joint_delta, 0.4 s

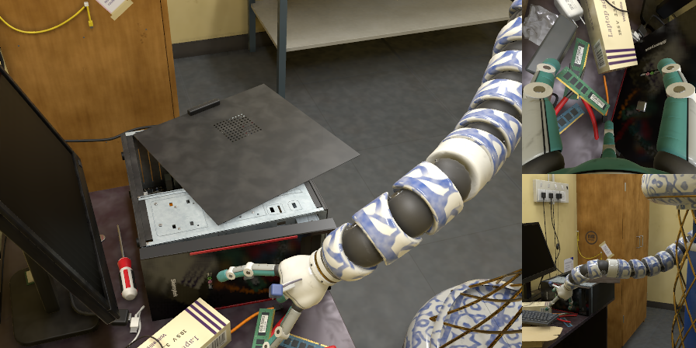R joints -56 19 -16 9 -55 -24 135, 460 628 88, 63 29 -72, 58 -80 18, 142, tips 0 -82 147, 71 41 147, -71 41 147. Torso joints 561. Camera 133 1188 938, 38 -66 -65, -87 -49 0

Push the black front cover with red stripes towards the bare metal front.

R513494499509500499473500t500500500i500500500m500500500
